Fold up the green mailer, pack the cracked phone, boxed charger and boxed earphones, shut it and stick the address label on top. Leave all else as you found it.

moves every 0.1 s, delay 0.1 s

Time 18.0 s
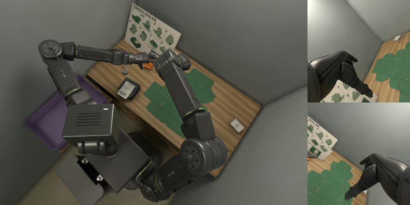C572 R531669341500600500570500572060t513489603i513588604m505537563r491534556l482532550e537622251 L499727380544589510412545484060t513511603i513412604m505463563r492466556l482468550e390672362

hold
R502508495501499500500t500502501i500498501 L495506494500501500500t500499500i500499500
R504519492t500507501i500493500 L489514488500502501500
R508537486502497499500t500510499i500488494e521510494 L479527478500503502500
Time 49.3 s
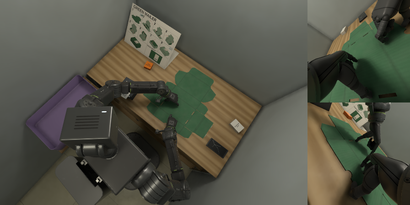C572 R533803310503599510527490596031t514509591i513568591m505537562r491534556l482533550e540755210 L539800346501600501406501534061t512512602i512412604m505463563r492466556l482468550e446743349

Rt498502500
Rt498503499
Rt497503499 Lt498493501i505513503
Rt497504499
hold
Rt497504499 Lt499493502
Rt496504499 Li506514504
hold
Li506513503
Rt496504499
hold
Rt495505499
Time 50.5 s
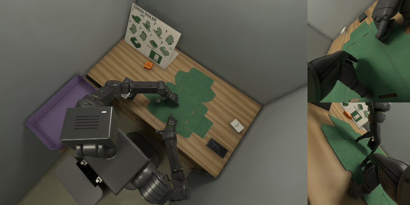C572 R533803310503599510527490596030t514510591i513568591m505537562r491534556l482533550e540755210 L539800346501600501406501534061t512512602i512412604m505463563r492466556l482468550e446743349

Lt500493501
R504502504
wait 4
Rt495505498
Lt500494501
hold
Li506514504
Rt495505498 Lt501494502
hold
Rt495506498
R505501504 Li506513503
R505498504 Lt501493501
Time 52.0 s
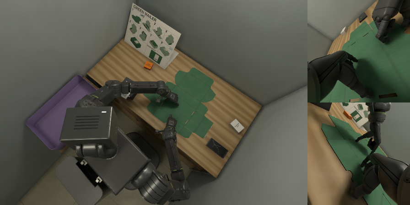C572 R533803310503599510527490596029t513510591i513568591m505537562r491534556l482533550e540755210 L540800346502600501406501534061t512512602i513413604m505463563r492466556l482468550e446743349

R505495505
R505491505e508496503
R506486507
R507482508
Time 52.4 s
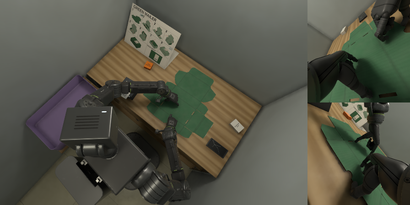C572 R533800310503599510527490596030t513510592i513568591m505537562r491534556l482533550e542754211 L539800346501600501406501534061t512512602i513412604m505463563r492466556l482468550e446743349

R507484508500499500500
Rt495506496 Lt501494502
hold
R505498505
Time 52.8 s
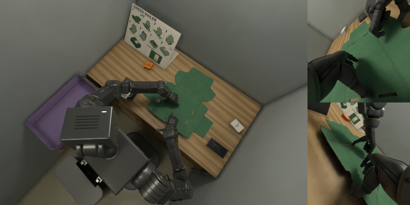C572 R534797311503599510527490596030t513510592i513568591m505537562r491534556l482533550e543753211 L540800346502600501406501534061t512512602i513413604m505463563r492466556l482468550e446743349

Rt495506496
hold
Rt495506496 Li505513503
hold
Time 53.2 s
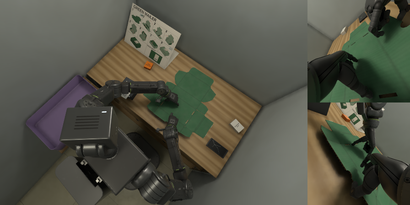C572 R534796311503599510527490596029t513511591i513568591m505537562r491534556l482533550e544753212 L540800346502600501406501534061t512512602i513413604m505463563r492466556l482468550e446743349

Lt501494501
Rt495505496
hold
hold
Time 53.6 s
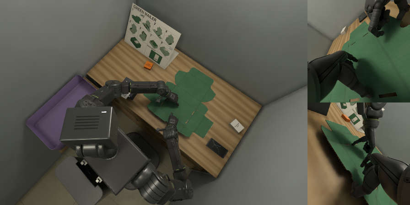C572 R534796311503599510527490596029t513511591i513568591m505537562r491534556l482533550e544753212 L539800346501600501406501534061t512511602i513412604m505463563r492466556l482468550e446743349

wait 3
Lt502494501
Rt496504496
R505499506
R507494508
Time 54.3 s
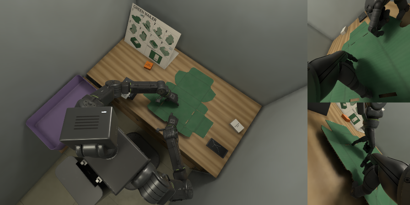C572 R534796311503599510527490596028t513511590i513568591m505537562r491534556l482533550e544753212 L539800346501600501406501535061t512511602i513412604m505463563r492466556l482468550e446743349

R510488511t496503497
R511486513
R510486511
R504489504
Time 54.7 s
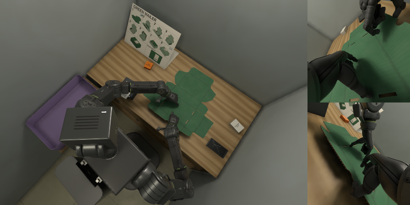C572 R536792313503599510527490596028t513512590i513568591m505537562r491534556l482533550e545753214 L539800346501600501406501535061t512511602i513412604m505463563r492466556l482468550e446743349

R497494495502499499500t496502497
R491503488507499498500t497500498
R487512485512500497500
R487522485515500496500t501496500 Li503513503
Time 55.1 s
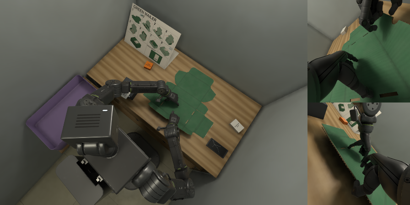C572 R535791312504599514526485595025t509515589i513568591m505537562r491534556l482533550e543753208 L540800346501600500406501535061t514512602i514412604m505463563r492466556l482468550e446743349

R489527488516500496500t503496501
R493526492514499496500 Lt500493502i503513503
R498521498510499497500t503498501
R505513506 Li503513503
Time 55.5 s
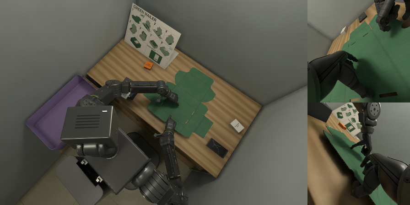C572 R531799309509595531525467591028t512512590i513568591m505537562r491534556l482533550e534755200 L540800346501600500406501535061t513512602i513413604m505463563r492466556l482468550e446743349

R511503514
R515490518498500501500t500499500 Lt500493501
R518480519497500501500
R523474519
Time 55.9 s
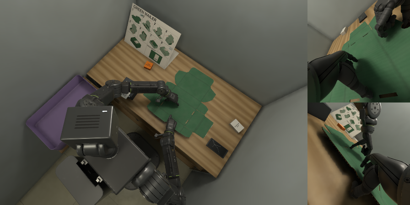C572 R535799313509594533524466591029t513511591i513568591m505537562r491534556l482533550e538755205 L540800346501600500406501535061t513512602i513413604m505463563r492466556l482468550e446743349

R528473520501500500500
R533477523504500499500e525490517
R535485526506500498500t497502499 Lt500493502
R533494528506500498500t496503499
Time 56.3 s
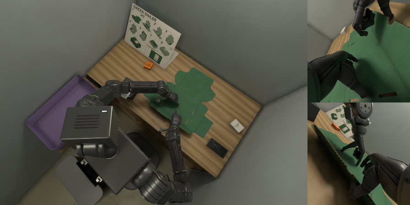C572 R543791319510593535525464590031t516508591i513568591m505537562r491534556l482533550e545752210 L539800346501600500406501535061t512512602i513412604m505463563r492466556l482468550e446743349

R528503528506500498500
R523509525505500499500t495504498
R516508518t495504498
R506500506499500500500t496503499 Lt501493501
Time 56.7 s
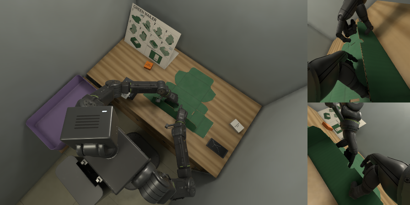C572 R552791328511591541524458588029t513511591i513568591m505537562r491534556l482533550e547752217 L540800346502600500406501535061t512512602i513413604m505463563r492466556l482468550e446743349

R497489495495500501500
R490478487490500503500t497501499
R486473482487500504500
R485475482487500503500t499500500
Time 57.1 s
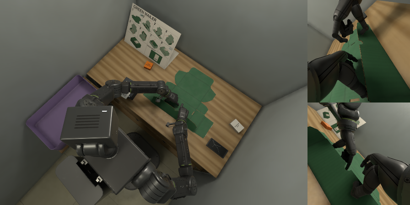C572 R551787326509593535525464590027t511512590i513568591m505537562r491534556l482533550e551749216 L540800346501600500406501535061t513512602i513412604m505463563r492466556l482468550e446743349

R488481486489499503500t500499500 Lt500493502
R493490492t502498500
Rt503498501
hold
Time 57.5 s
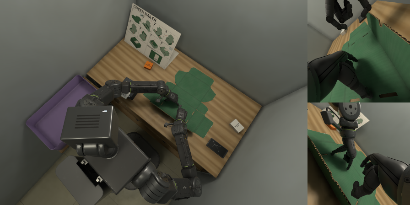C572 R547780321507597524525475593028t511512590i513568591m505537562r491534556l482533550e554747215 L540800346502600500406501535062t513512602i513413604m505463563r492466556l482468550e446743349

hold
Lt500493501
hold
hold
hold
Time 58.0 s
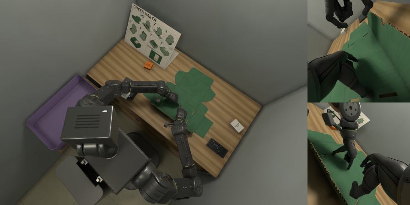C572 R547780321506597524525476594029t513510591i513568591m505537562r491534556l482533550e554747215 L540800346501600500406501535062t513512602i513413604m505463563r492466556l482468550e446743349

hold
Li503513503
Lt499493502
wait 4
R500500501e491507500
Re476517499 Lt500493501
Re462525499
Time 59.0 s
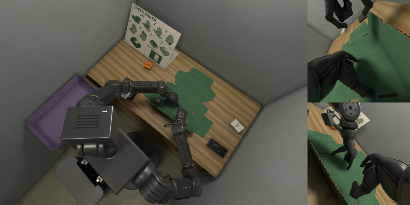C572 R547780321506597524525476594029t513510591i513568591m505537562r491534556l482533550e551749215 L540800346502600500406501535061t512512602i513413604m505463563r492466556l482468550e446743349

Re454528501
Re449527504
Re454522506
hold
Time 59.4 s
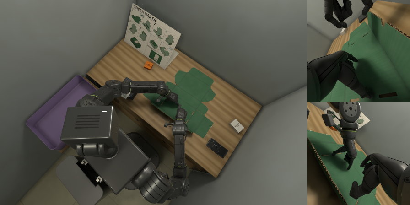C572 R546780321506597524525476594029t513510591i513568591m505537562r491534556l482533550e535758216 L540800346501600500406501535061t512512602i513412604m505463563r492466556l482468550e446743349

hold
Li504513503
hold
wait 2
R505501495500499500500
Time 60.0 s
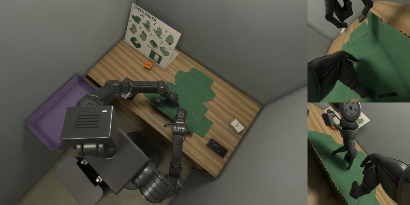C572 R547780321506597524525476594029t513510591i513568591m505537562r491534556l482533550e532759217 L540800346501600500406501535061t513512602i513412604m505463563r492466556l482468550e446743349

R510501487500497500500
R518501474501494500500
R525500464502491500500
R530500456502489500500 Lt499493501
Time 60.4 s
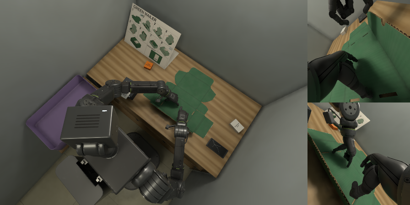C572 R550780316505597524521475594029t513510591i513568591m505537562r491534556l482533550e538755208 L540800346501600500406501535061t513512602i513412604m505463563r492466556l482468550e446743349

R532501453502488500500
R528507458501489500500
R523515468501492500500
R514527481 Lt499493502
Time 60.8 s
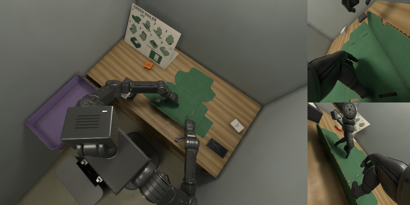C572 R560781301503596527508473596029t513510591i513568591m505537562r491534556l482533550e549742192 L539800346501600500406501535061t512512602i513412604m505463563r492466556l482468550e446743349

R507535491500498500500
R503534498
R502526501
R505513506500499500500
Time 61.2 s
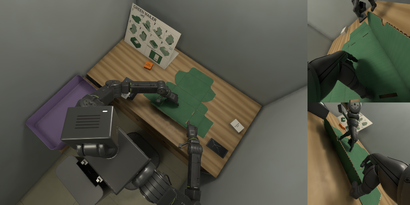C572 R562792297502596528505472596029t513510591i513568591m505537562r491534556l482533550e549742192 L540800346502600500406502535062t512512602i513413604m505463563r492466556l482468550e446743349

R510501512500497500500 Lt499493501
R515492522500494500500
R517487530499492500500e521497529
R512486537499489500500e519499536
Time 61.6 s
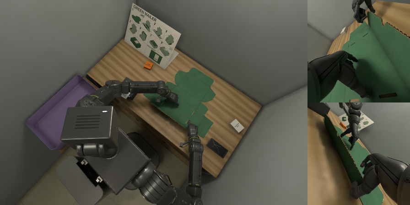C572 R566792301501596528501472596030t513510591i513568591m505537562r491534556l482533550e554741198 L540800346501600500406501535061t512512602i513413604m505463563r492466556l482468550e446743349

R502487540500487500500t499501500
R488489537500485500500t499501499
R476491530500486500500
R466494520500488500500
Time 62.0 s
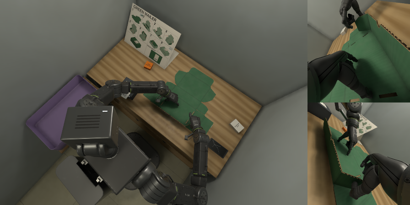C572 R565788314497596527486472595030t512510591i513568591m505537562r491534556l482533550e558742210 L540800346501600500406501535062t512512602i513413604m505463563r492466556l482468550e446743349

R461499511500491500500
R461504503500494501500
R465509497500496501500
R470512494t502501500
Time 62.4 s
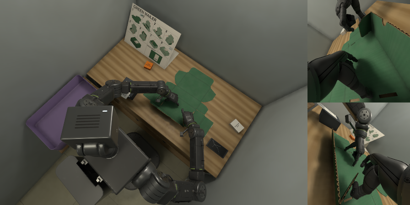C572 R553788317494596527477473593029t512511590i513568591m505537562r491534556l482533550e556745211 L540800346501600500406501535061t512512602i513413604m505463563r492466556l482468550e446743349

R476512493
R491504497t502500500
R507492501
R522476500500501500500
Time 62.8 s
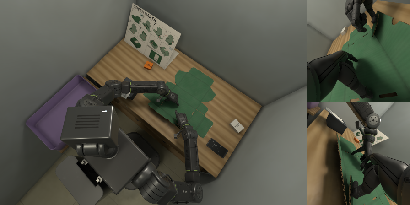C572 R546790315493596527475472593028t513511590i513568591m505537562r491534556l482533550e554746210 L540800346501600500406501535061t512512602i513413604m505463563r492466556l482468550e446743349

R528466495500503500500
R525464490t500499500
R518470488500503500500 Li503513503
R510481492
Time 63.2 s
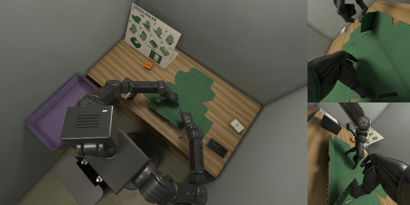C572 R554780313494596527478472593029t514511591i513568591m505537562r491534556l482533550e559740206 L540800346501600500406501535061t512512602i513413604m505463563r492466556l482468550e446743349

hold
hold
hold
hold
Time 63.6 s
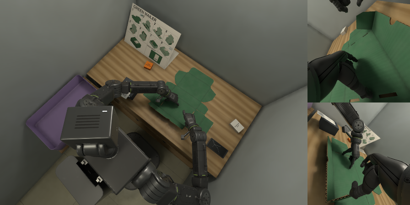C572 R555776312494596527479472594029t513510591i513568591m505537562r491534556l482533550e560739205 L540800346501600500406501535061t512512602i513413604m505463563r492466556l482468550e446743349

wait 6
Li504513503
hold
hold
R508501502498504500500
R517502504496508500500
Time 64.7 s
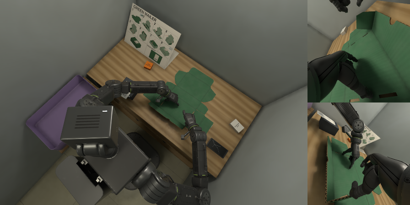C572 R556776312494596527479472594029t513510591i513568591m505537562r491534556l482533550e560739205 L540800346501600500406501535061t512512602i513413604m505463563r492466556l482468550e446743349

R528502506494513500500
R536503508492517500500
R541503509491519500500
R543504510491519500500
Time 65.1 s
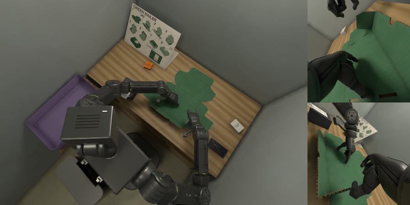C572 R565777313498598521494479598029t513510591i513568591m505537562r491534556l482533550e560740209 L540800346501600500406501535061t512512602i513413604m505463563r492466556l482468550e446743349

R543507512492515499500
R543513516493508499500
R542522521496498499500
R542530526498489499500
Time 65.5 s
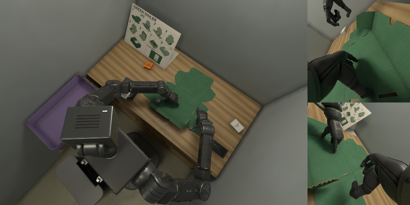C572 R580780317500599512509488599029t513510591i513568591m505537562r491534556l482533550e562739219 L540800346501600500406501535061t512512602i513413604m505463563r492466556l482468550e446743349

R542536530499483499500
R541538531500480499500
R535536529500481499500
R527532524501485499500
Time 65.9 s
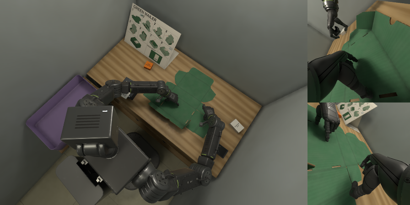C572 R594792327498599510489490599029t513510591i513568591m505537562r491534556l482533550e563736241 L540800346501600500406501535061t512512602i513413604m505463563r492466556l482468550e446743349

R514527517501490498500
R503523510
R497518506 Li503513503
R495513505
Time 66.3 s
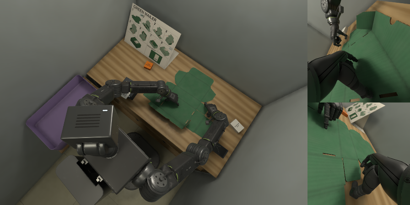C572 R599801332497599511478489597029t513510591i513568591m505537562r491534556l482533550e560731259 L540800346501600500406501535061t513512602i513413604m505463563r492466556l482468550e446743349

R494508505
R494504506
R494502505
Rt502502500
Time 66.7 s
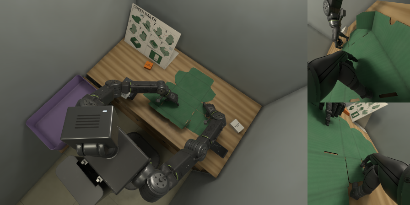C572 R597803333498599510478490597031t511509591i513568591m505537562r491534556l482533550e559730260 L540800346501600500406501535062t512512602i513413604m505463563r492466556l482468550e446743349

hold
hold
Rt505504499
hold
hold
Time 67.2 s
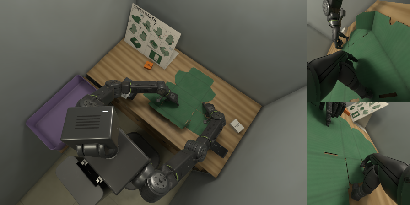C572 R597803333499599510478490597031t510509591i513568591m505537562r491534556l482533550e559731260 L540800346502600500406501535062t512512602i513413604m505463563r492466556l482468550e446743349

Rt506505499 Lt500493502
Rt506505498
Rt507505498e501499502
Rt507505498e504497501
R496502505t507505498
Re505495501
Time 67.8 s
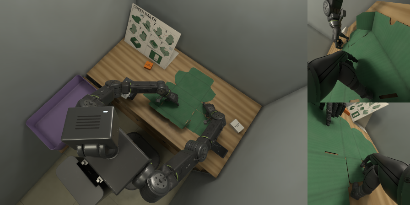C572 R597803333499599510478490597030t511510591i513568591m505537562r491534556l482533550e560730260 L540800346502600500406502535062t512513602i512414604m505463563r492466556l482468550e446743349

Rt507504498
Re505494502
R496501505t508504498 Li505512503
R496499504
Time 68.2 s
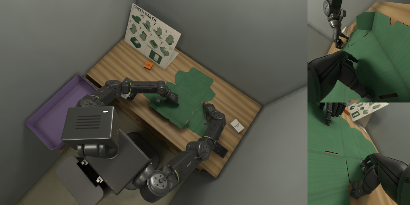C572 R598803333499599510477490597029t511511591i513568591m505537562r491534556l482533550e562728260 L540800346502600500406502535062t512513602i512414604m505463563r492466556l482468550e446743349

R496496504
R495493505t508504497
R494490505
R493486506
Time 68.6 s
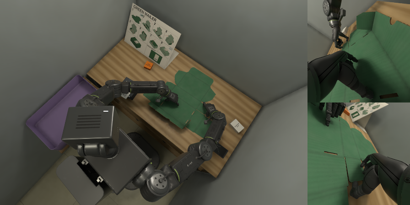C572 R598801333499599510477490597029t513511591i513568591m505537562r491534556l482533550e564727256 L540800346502600500406502535062t513513602i513414604m505463563r492466556l482468550e446743349

R491484508t507503497
R488483509
R486483511e511490490
R485484512 Lt499493501
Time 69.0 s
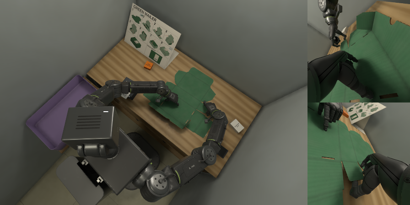C572 R597795334499599510478490597028t513512590i513568591m505537562r491534556l482533550e568724251 L540800346502600500406502535062t513513602i513414604m505463563r492466556l482468550e446743349

R487486510t506502498
R492490506t506501498
R500496500502501502500 Lt499493501
R509504493506501503500t503498499
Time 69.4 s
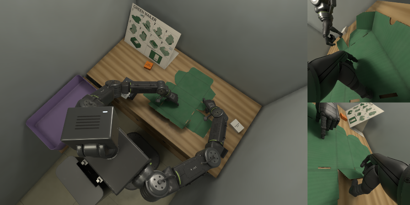C572 R594790336499599510477490597025t517514589i513568591m505537562r491534556l482533550e570721249 L540800346502600500406501535061t513512602i513413604m505463563r492466556l482468550e446743349

R515512489511500503500t501497499
R517521487515500504500t496496500
R514527489517500504500t495497501 Lt498493501
R509529492515501503500t495497501 Li503513503
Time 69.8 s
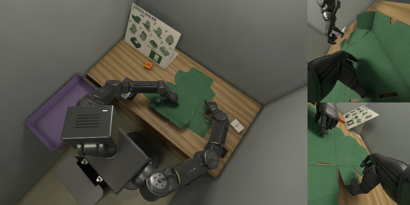C572 R598794333494597523478476595027t517513590i513568591m505537562r491534556l482533550e566728250 L540800346501600500406501535061t513512602i513413604m505463563r492466556l482468550e446743349

R499525498511501502500
R491516505 Lt497493501
R486504511
R484492514498500499500
